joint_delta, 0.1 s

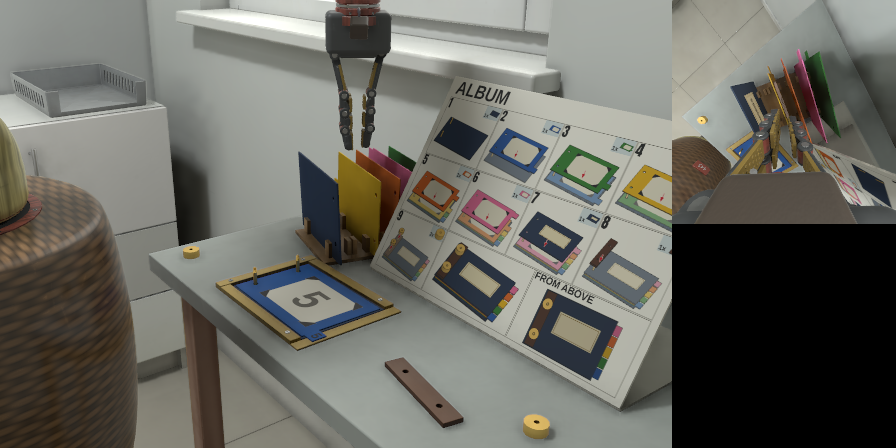R joints 0 15 30 91 0 45 -53, 600 0 174, 0 0 -100, 80 -61 0, 13. Torso joints 200. Base. Camera -108 -814 452, 59 72 -37, 77 -63 0

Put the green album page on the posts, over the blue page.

R500500500500499501325500 B500500500
